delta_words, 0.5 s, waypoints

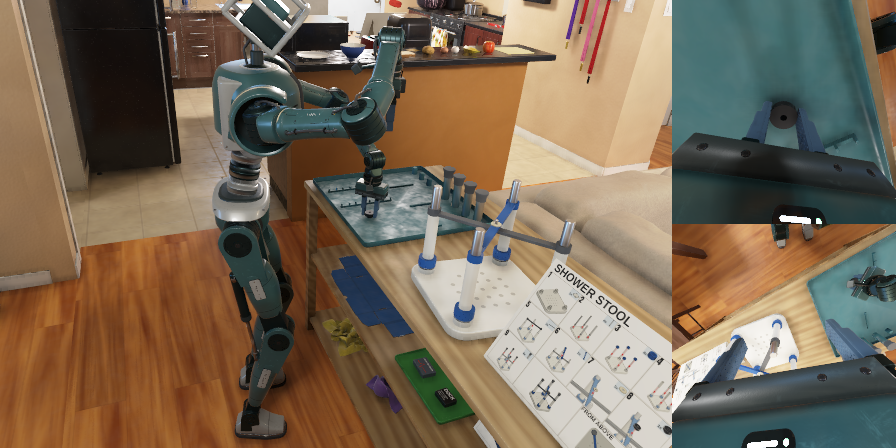R 150 430 1395, 0 100 0, -10 0 100, 110. L 157 886 1722, -2 100 1, -91 -2 41, 34. Base. Camera 909, 2 48 88, 100 -4 0

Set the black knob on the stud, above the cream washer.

L right 11 up 83 away 27 ccw 7 close 34 B500500500
